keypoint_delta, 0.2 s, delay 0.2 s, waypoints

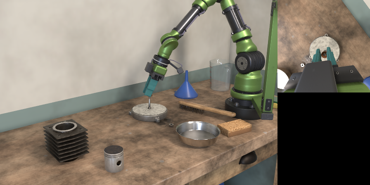R 29 408 1265, -40 91 -7, -17 0 99, 22. Camera 509, -1 31 95, 100 2 0

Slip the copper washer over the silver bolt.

R500515500499500505501500495
